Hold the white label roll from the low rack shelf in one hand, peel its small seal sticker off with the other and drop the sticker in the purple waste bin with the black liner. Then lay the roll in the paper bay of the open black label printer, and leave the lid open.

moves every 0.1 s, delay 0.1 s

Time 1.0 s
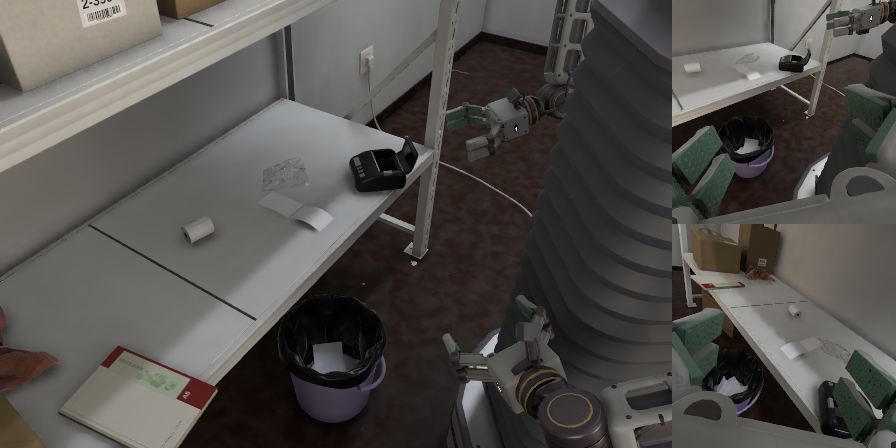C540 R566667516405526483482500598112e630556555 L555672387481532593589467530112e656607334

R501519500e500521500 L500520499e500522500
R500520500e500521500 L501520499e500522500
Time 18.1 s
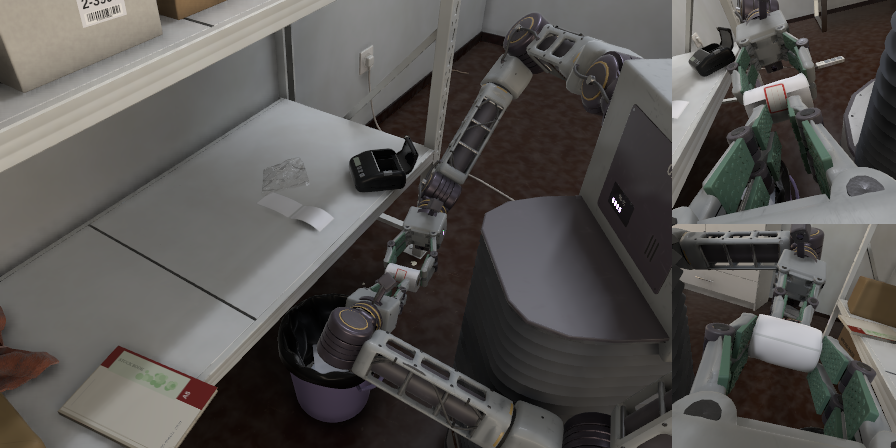C540 R535701451459515410410506542064e614630559 L527703436544542580589494454018e591694346

hold
L501499498
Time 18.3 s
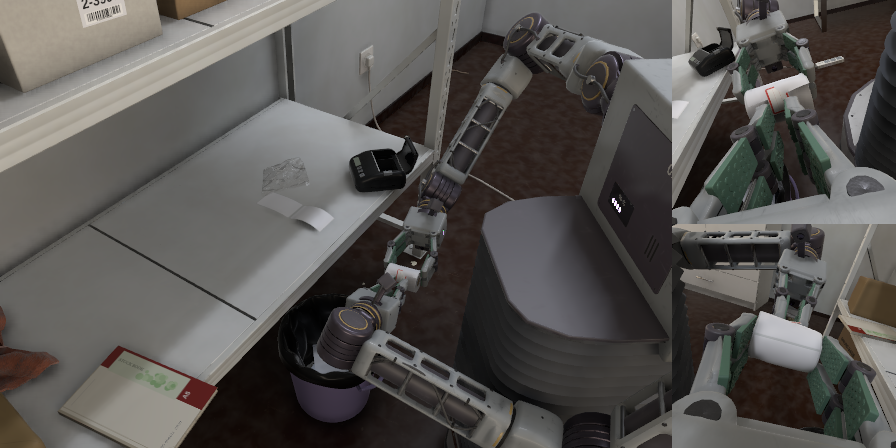C540 R535701451459515410410506542064e614630559 L527703436544542580589494454013e591694346

L499499495
L497498492
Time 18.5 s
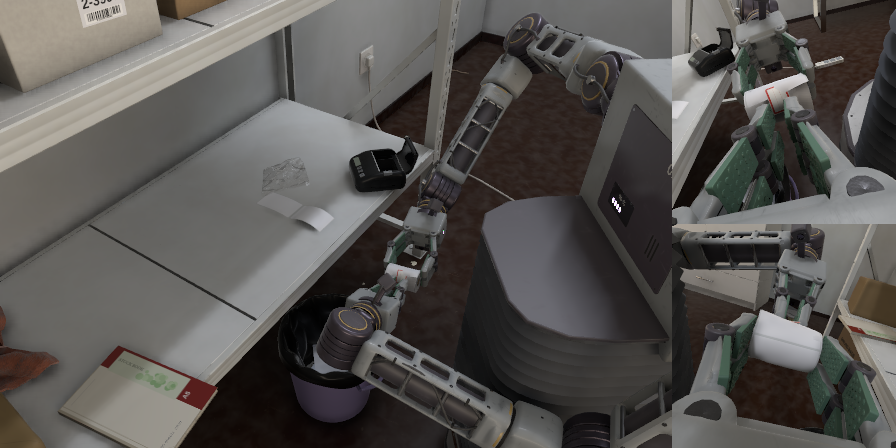C540 R535701451459514410410506542064e614630559 L526703435544542580589494454011e591694345

L496497490
L496496491
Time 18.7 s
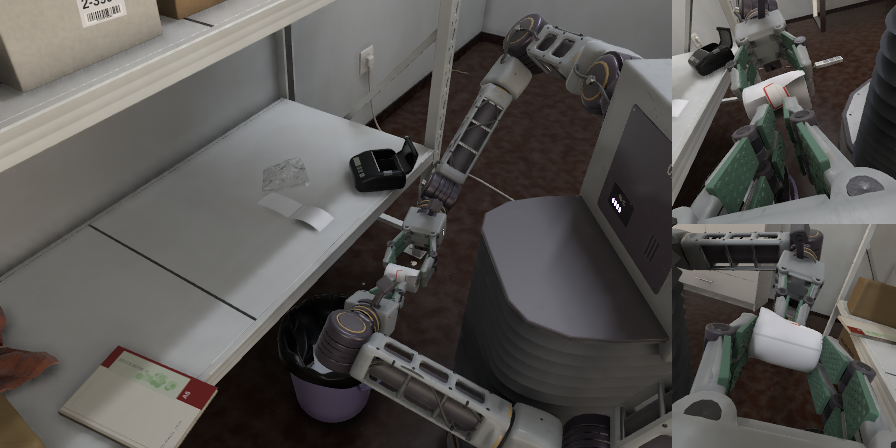C540 R534701451459514410410506542064e614630559 L526702433544542579589494454011e590693344

L498497494
hold
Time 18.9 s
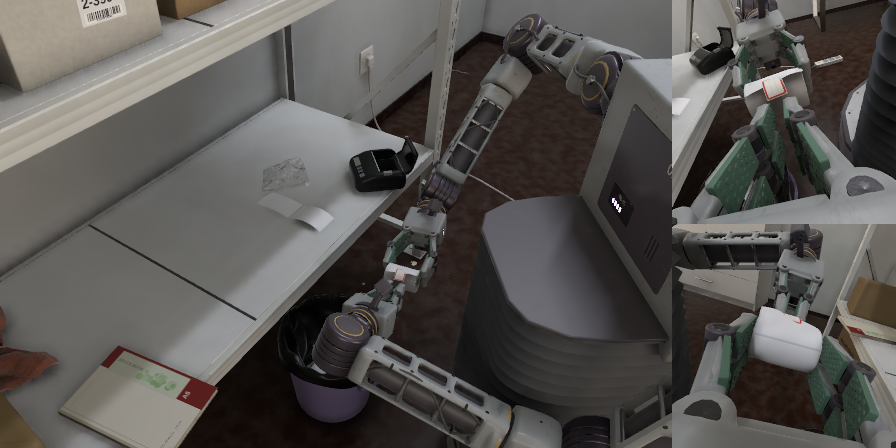C540 R534701451459514410410506542064e614630559 L525702432544542580589494454011e590693344

hold
hold
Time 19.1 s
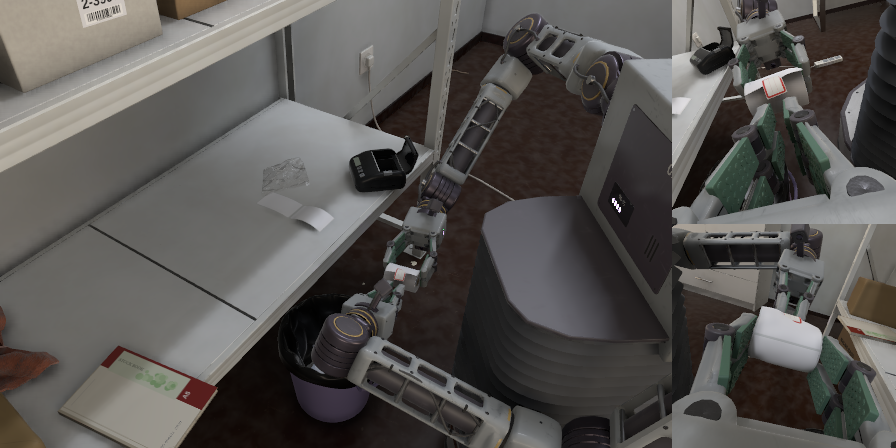C540 R534701451459514410410506542064e614630559 L525702432544542579589494454011e590693344

hold
hold
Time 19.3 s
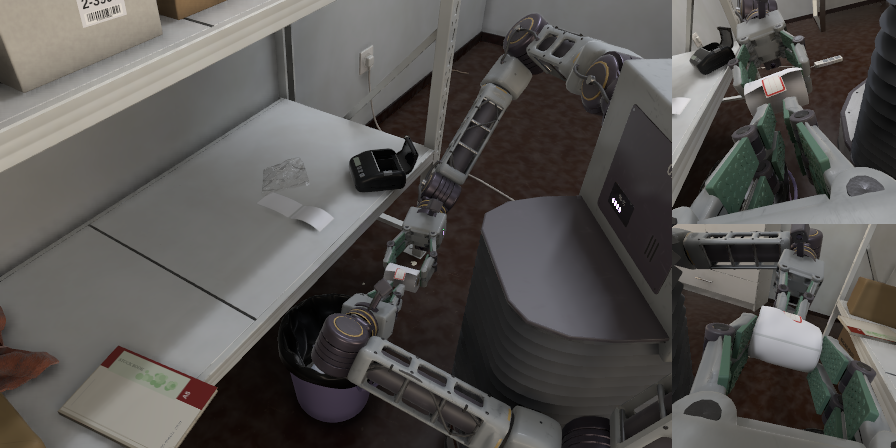C540 R534701451459514410410506542064e614630559 L525702432544542579589494454011e590693344

hold
hold
